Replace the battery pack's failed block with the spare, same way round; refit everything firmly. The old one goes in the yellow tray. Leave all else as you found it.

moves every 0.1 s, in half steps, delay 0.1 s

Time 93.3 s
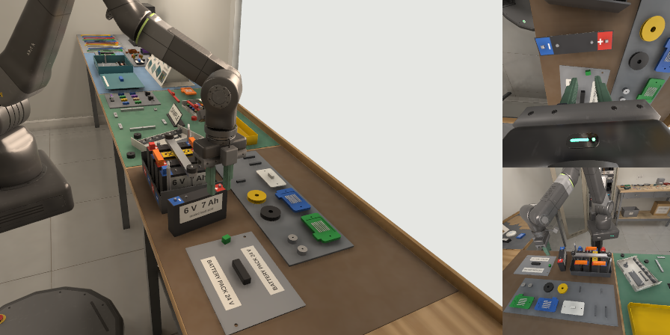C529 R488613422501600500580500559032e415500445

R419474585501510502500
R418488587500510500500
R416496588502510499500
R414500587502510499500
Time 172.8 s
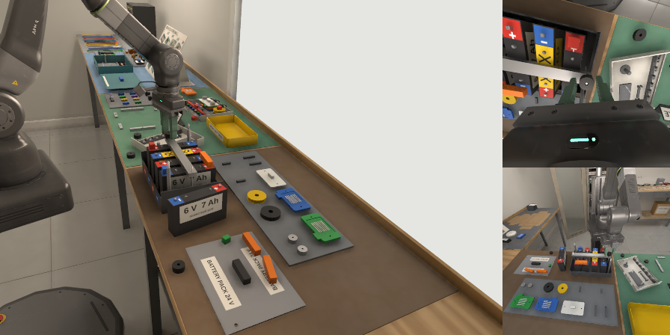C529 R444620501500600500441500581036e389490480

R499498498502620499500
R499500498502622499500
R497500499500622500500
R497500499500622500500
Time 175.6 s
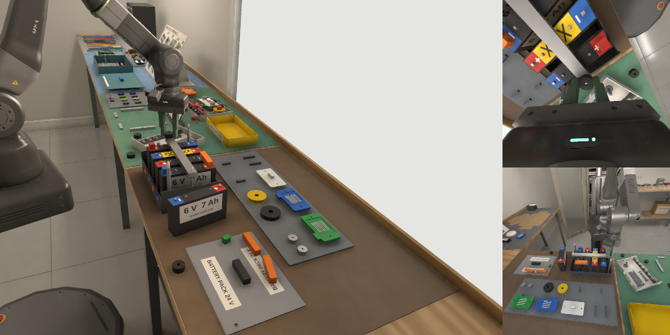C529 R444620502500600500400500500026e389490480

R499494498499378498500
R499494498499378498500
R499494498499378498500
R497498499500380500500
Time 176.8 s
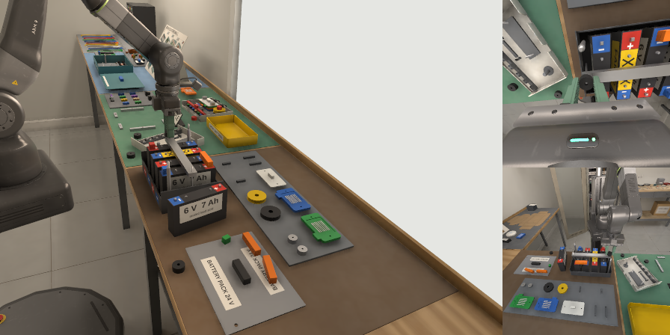C529 R444619502500600500542500409026e388490480

R497470503502502499500
R484468529502508499500
R472474560500516500500
R460484592500528500500
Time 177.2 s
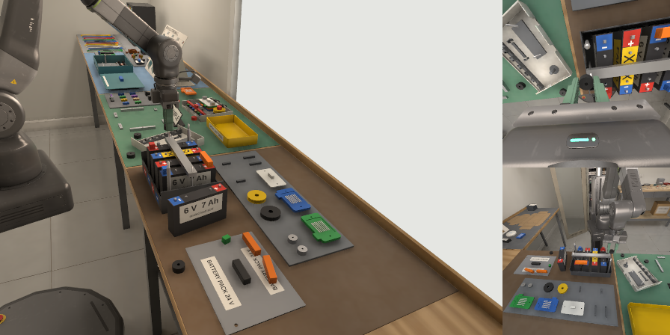C529 R442614506500600500538500407026e385488478

R451490610500536500500
R447496618500542500500
R447498618500546500500
R448500619503550501500
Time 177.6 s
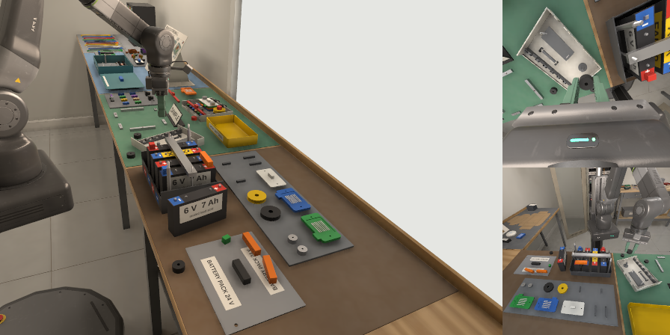C529 R432612529501600499511499401026e380489487

R449504617503550501500
R450516614502550499500
R451534610502550499500
R457560597503546501500
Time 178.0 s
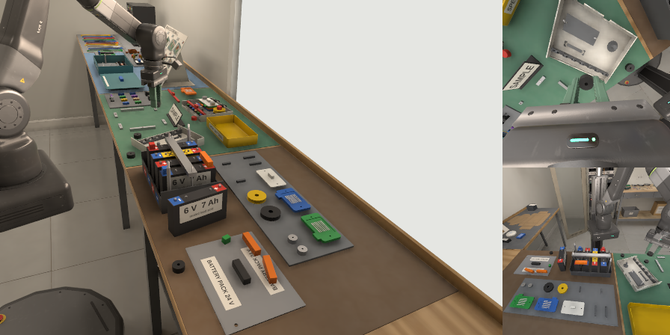C529 R422615554501600499475500403026e376494500

R466584579501542502500
R478602552501536502500
R488610525502528499500
R496594506
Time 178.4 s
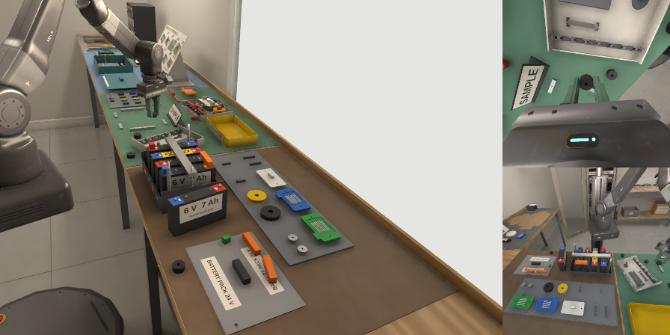C529 R415633570500600499448499415026e377506517

R499568498502504499500
R501542497
R501528497
hold
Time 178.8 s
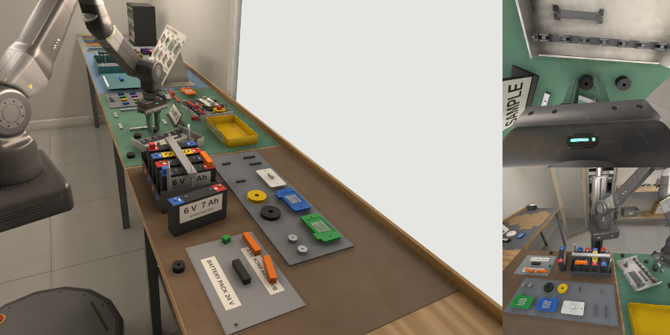C529 R415647570500600500445500417026e380514525

R501502497
hold
hold
R501500497500500500514
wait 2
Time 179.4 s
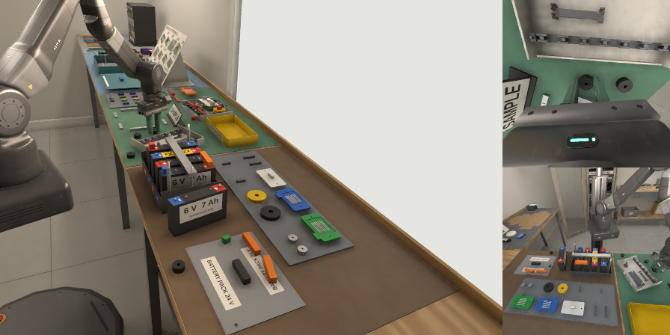C529 R415648570500600500445500417027e380516526

R499500496
R499480496500502500500
R499446496500504500500
R503414490502506499500
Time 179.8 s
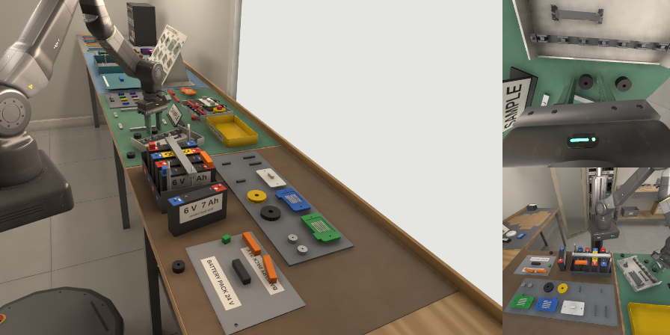C529 R415646570500600500444500417040e380515526

R509392478500510500500
R517386458500514500500
R527396436500514500500
R537416416500514500500
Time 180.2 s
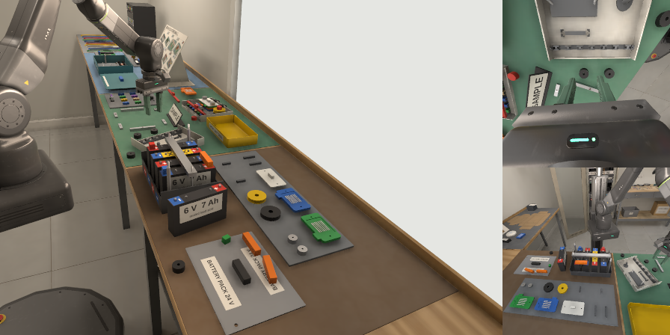C529 R418623564500600500437501422040e377502513

R544440400498516501500
R548464388498518501500
R551482383500518500500
R550492381500518500500
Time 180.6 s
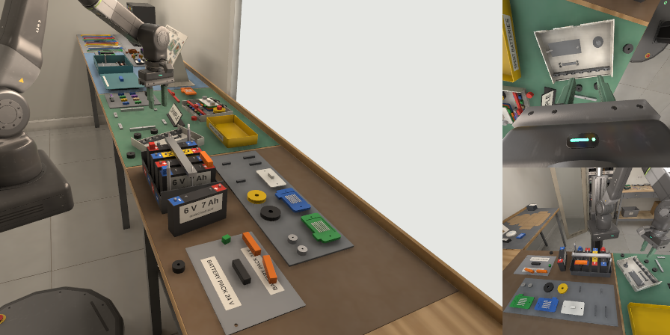C529 R427612542500600500428500430040e377492496

R551496383500518500500
R551496383500518500500
R550496381497518499500
R550496381497516499500
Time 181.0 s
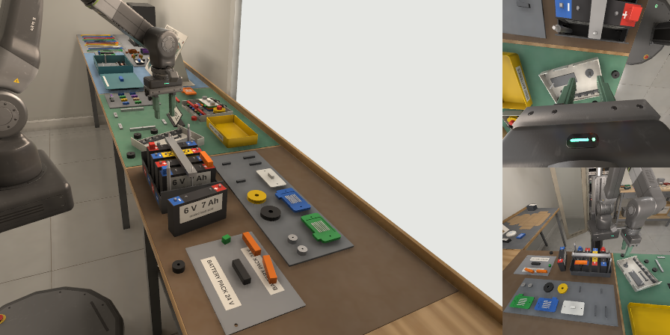C529 R438611518500600501420500441040e381488484

R550498381499516498500
R553500382499516498500
R551502383498514501500
R546506393498512501500
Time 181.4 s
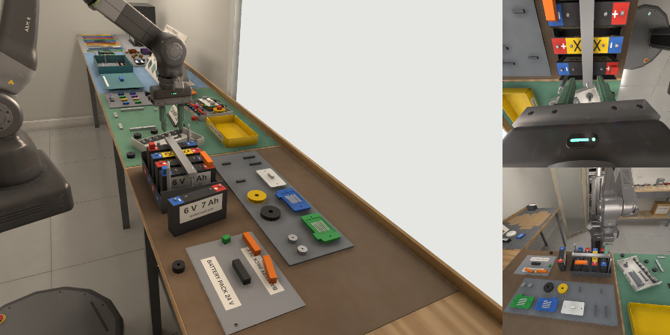C529 R449611492500600501413500451040e386487474

R540512412497508499500
R527514442497504499500
R511508475
hold
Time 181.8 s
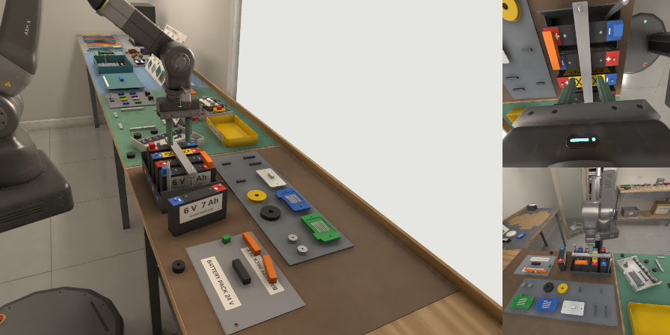C529 R457614476500600500411500455040e392488468

R498498501
hold
R498514501
R498540501
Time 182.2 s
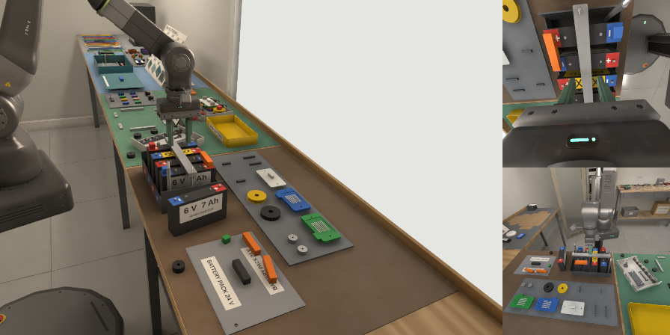C529 R457614476500600500411500455040e393489468

R496550501
R496542501502502499500
R498524501
hold
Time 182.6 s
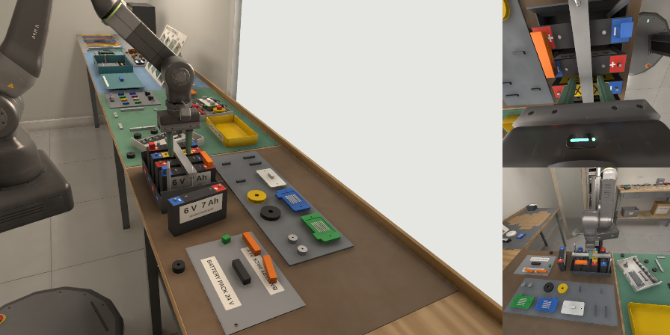C529 R457623477500600500410500456040e399492470

hold
R497498499500500500460
hold
hold
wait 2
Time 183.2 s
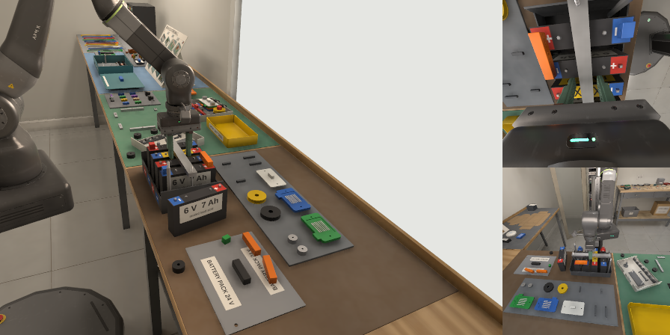C529 R457624476500600500410500456040e400492470

hold
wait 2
R498496501
R498490501
R498482501
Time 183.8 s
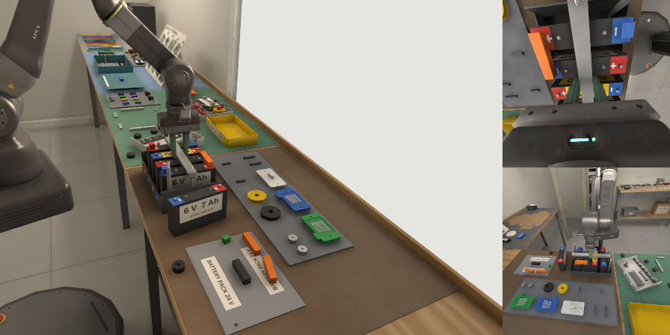C529 R457624476500600500410500456023e399492471

R497480499
R497478499
R497466499
R498458501
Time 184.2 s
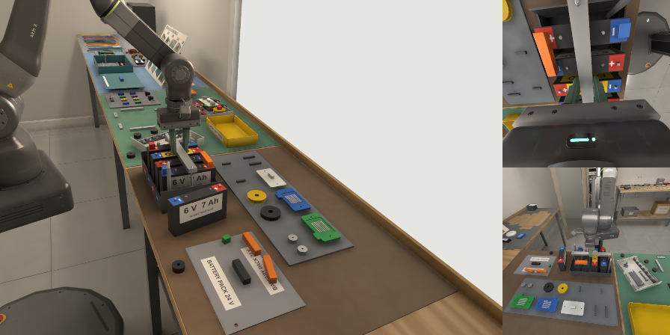C529 R457620476500600500410500456023e397491469

R498470501
hold
hold
R497498499
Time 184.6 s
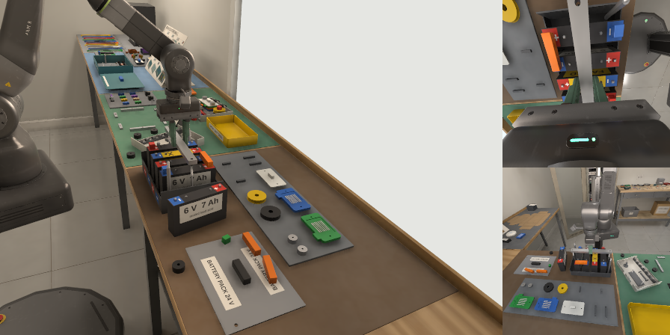C529 R457615477500600500410500456023e393489468

hold
hold
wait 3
R504486475
R515476446
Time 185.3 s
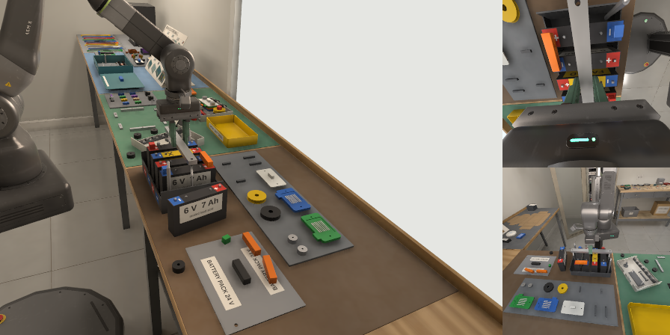C529 R457614476500600500410500456023e393489468

R527478412
R535490393
R540496383
R541498380497500499500
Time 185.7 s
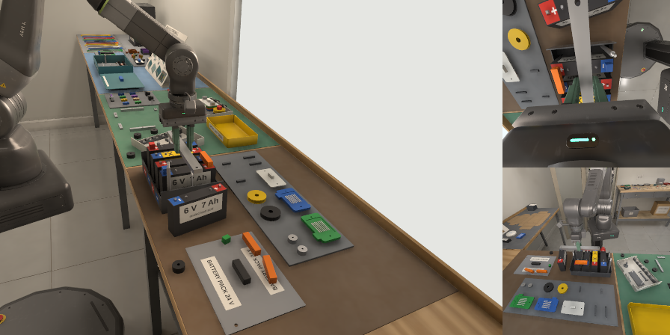C529 R463611457500600501410500456023e395489461

R539498379
R537500379
R539500381
R539500381
